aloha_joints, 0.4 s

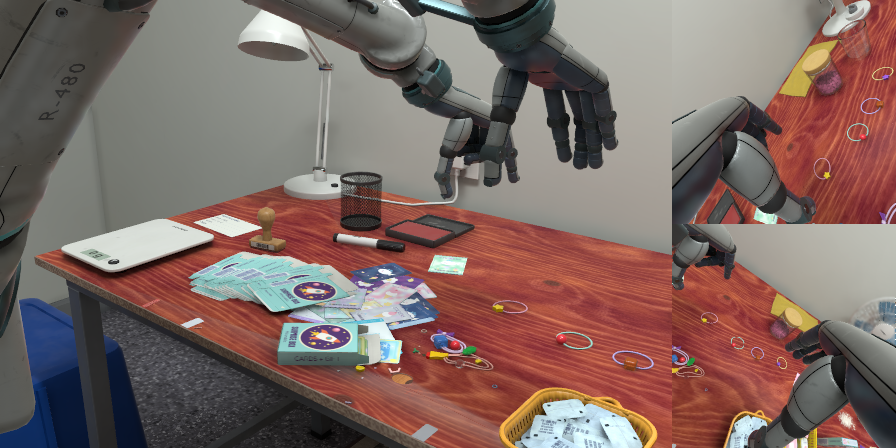R joints 157 34 34 99 102 57 -159, 584 -160 983, 0 0 -100, 99 12 0, 93, tips 15 -10 122, 21 103 119, 4 105 123, -13 105 119, -28 102 98. L joints 141 -16 2 74 30 -29 -6, 701 45 901, 9 -3 -100, -97 21 -10, 52, tips 15 1 122, 15 -96 121, 6 -36 87, -8 -31 78, -18 -32 71. Torso joints 638. Camera 101 -630 1139, 47 83 -32, 87 -49 -1
[2.463, -0.276, 0.028, 1.285, 0.522, -0.498, -0.105, 0.56, 0.015, 0.001, 0.122, 0.015, -0.096, 0.121, 0.006, -0.036, 0.087, -0.008, -0.031, 0.078, -0.018, -0.032, 0.071, 2.732, 0.596, 0.591, 1.734, 1.787, 0.991, -2.767, 1.00, 0.015, -0.010, 0.122, 0.021, 0.103, 0.119, 0.004, 0.105, 0.123, -0.013, 0.105, 0.119, -0.028, 0.102, 0.098, 0.638]

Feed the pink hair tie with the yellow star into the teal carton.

[2.210, -0.289, -0.038, 1.066, 0.457, -0.532, 0.006, 0.32, 0.015, -0.014, 0.108, 0.016, -0.078, 0.105, 0.006, -0.036, 0.087, -0.008, -0.031, 0.078, -0.018, -0.033, 0.071, 2.687, 0.619, 0.615, 1.926, 1.725, 0.812, -2.674, 1.00, 0.015, -0.010, 0.122, 0.021, 0.103, 0.119, 0.004, 0.105, 0.123, -0.013, 0.105, 0.119, -0.028, 0.101, 0.098, 0.639]
